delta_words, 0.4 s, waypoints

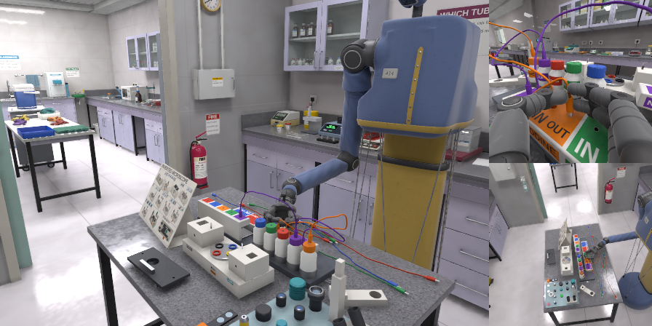R 128 593 1215, -27 6 -96, -96 4 27, 2, tips 0 -15 159, 15 4 160, -15 14 162. Base. Camera 690, 0 27 96, 100 1 0

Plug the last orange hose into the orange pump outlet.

R left 3 down 4 away 5 tipaway 0 close 2t500514492i500490493m500486492 B500500500
